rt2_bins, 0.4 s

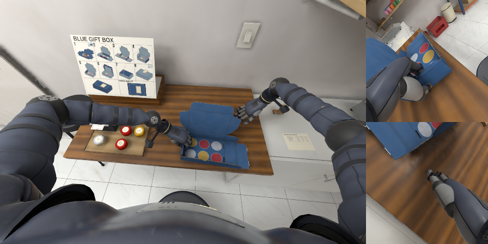R 594 -330 911, 7 -37 -93, -19 91 -37, 30, tips 56 104 74, 27 144 97, 5 153 102, -18 145 97, -40 122 85. L 395 46 892, -1 -14 -99, 11 98 -14, 4, tips 16 -46 121, 20 -64 124, 5 -64 124, -13 -64 121, -28 -65 109. Base. Head 7 57. Camera 119 8 1545, 54 6 -84, 11 -99 0

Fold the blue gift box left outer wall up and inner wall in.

0 128 128 128 128 128 128 176 128 128 128 128 128 128 128 128 128 128 128 128 128 128 128 159 129 128 130 129 141 255 127 129 129 128 128 128 128 129 127 128 128 128 128 128 128 128 128 128 128 128
